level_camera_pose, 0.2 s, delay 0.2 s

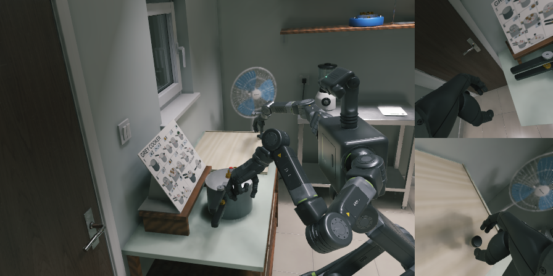R 288 842 2108, 0 100 0, -39 0 92, 45, tips 15 17 124, 23 76 125, 6 77 125, -10 40 66, -21 39 60. L 77 607 958, 0 100 -1, 100 0 4, 44, tips 15 -17 124, 24 -76 125, 6 -77 126, -10 -41 66, -21 -39 60. Base. Camera 911, -3 38 92, 100 7 0
R572711777500600500461500592045t500500500i500500500m500500500r500500500l500500500 L519652490500600499600500504044t500500500i500500500m500500500r500500500l500500500 B500500500

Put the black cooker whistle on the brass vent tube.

R572712777m500500499 L519652490501600500600499504044m500501500
